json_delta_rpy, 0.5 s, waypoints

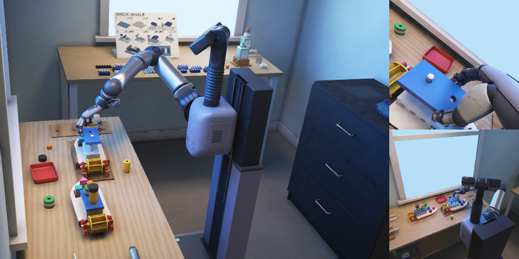R 505 -117 132, 0 27 -96, 100 -1 0, 53, tips 13 6 105, 20 72 106, 6 72 105, -8 36 47. Base. Camera 757 1561 1063, -34 -82 -46, -94 33 11

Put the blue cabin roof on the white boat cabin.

{"arm": {"position": {"x": 0.2, "y": 0.5, "z": -3.8}, "rotation": {"roll": -0.3, "pitch": -0.4, "yaw": 0.0}, "grip": 0.47, "thumb": {"thumb_x": 2.0, "thumb_y": 30.0, "thumb_z": -5.9}, "index": {"index_x": -1.2, "index_y": -14.8, "index_z": -1.1}, "middle": {"middle_x": -0.4, "middle_y": -15.8, "middle_z": -3.0}, "ring": {"ring_x": 0.0, "ring_y": -0.9, "ring_z": 0.7}}, "base": {"forward": 0.0, "left": -0.7, "turn_left": 0.0}}
